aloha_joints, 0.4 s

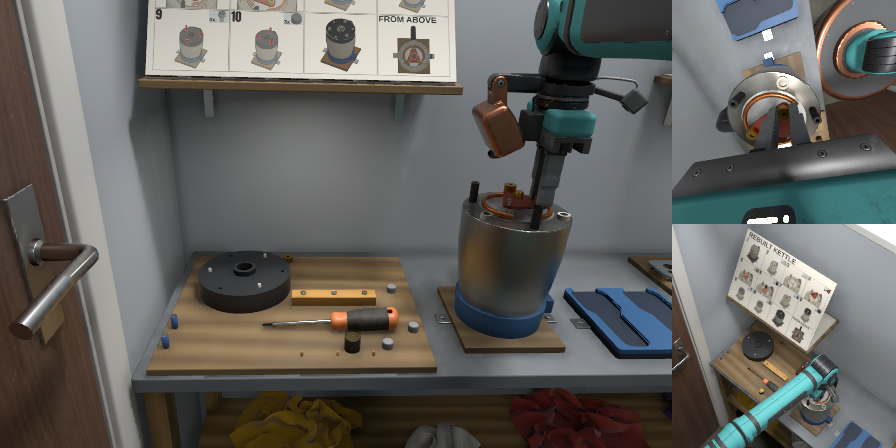R joints -8 -19 112 0 87 -95, 457 58 225, 0 0 -100, -97 -23 0, 16. Base. Camera -225 185 451, 89 22 -41, 25 -97 3
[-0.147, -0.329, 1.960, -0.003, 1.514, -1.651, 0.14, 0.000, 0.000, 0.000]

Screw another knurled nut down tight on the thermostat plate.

[-0.148, -0.331, 1.961, -0.003, 1.509, -0.688, 0.07, 0.000, 0.000, 0.000]
